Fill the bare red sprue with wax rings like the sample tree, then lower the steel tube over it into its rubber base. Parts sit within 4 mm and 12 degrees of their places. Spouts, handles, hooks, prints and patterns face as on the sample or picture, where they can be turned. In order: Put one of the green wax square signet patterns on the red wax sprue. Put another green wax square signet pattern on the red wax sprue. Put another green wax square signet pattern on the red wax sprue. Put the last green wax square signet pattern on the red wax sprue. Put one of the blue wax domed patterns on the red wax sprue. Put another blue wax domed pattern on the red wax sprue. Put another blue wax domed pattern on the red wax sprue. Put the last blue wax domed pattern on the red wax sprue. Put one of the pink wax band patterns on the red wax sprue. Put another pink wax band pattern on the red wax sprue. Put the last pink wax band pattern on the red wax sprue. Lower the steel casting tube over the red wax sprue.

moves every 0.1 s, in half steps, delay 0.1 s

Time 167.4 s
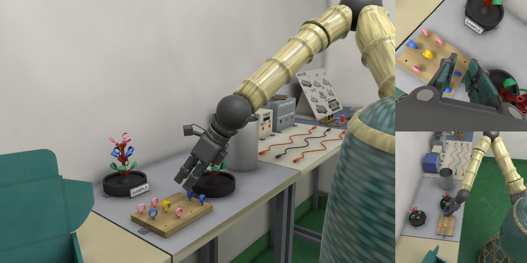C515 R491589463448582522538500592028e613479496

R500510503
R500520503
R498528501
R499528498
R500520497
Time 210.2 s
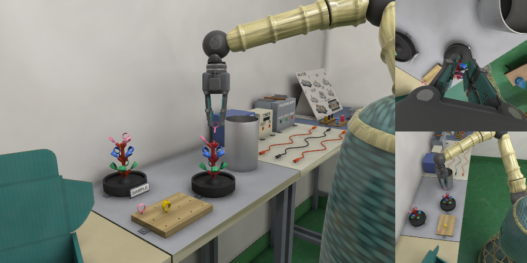C515 R513560506498599487598499481022e630477494

hold
hold
hold
R500500493
R499500488
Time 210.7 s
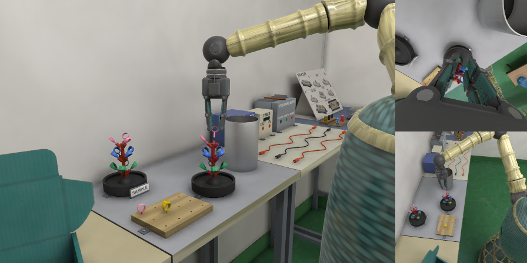C515 R513562507498599487598499480022e630478494

R500502486502498499500e498502501
R499504488
R499506491
R499506491
R498508490
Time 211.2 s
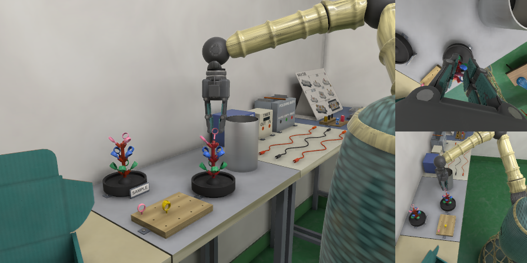C515 R513563504499599488598499481022e629478494

R496510488
R498510490
R498510490
hold
hold
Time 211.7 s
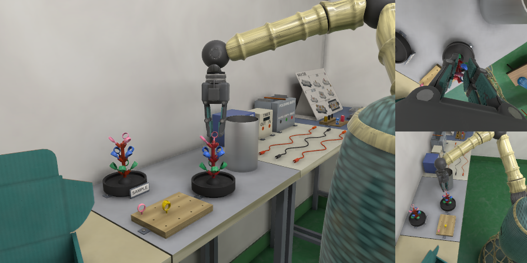C515 R513566502499599488598499481022e629478494

hold
R499500498
hold
hold
hold
R499500498500500500506
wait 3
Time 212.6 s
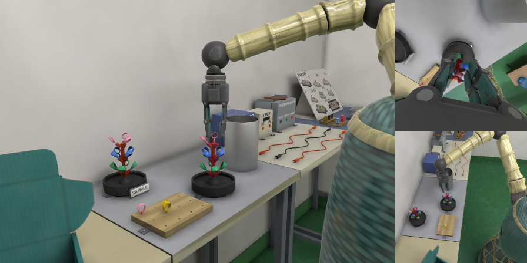C515 R512566501499599488598499481028e629478494

R500494503
R500486507
R497472507
R482452495504498499500
R462448478509492499500
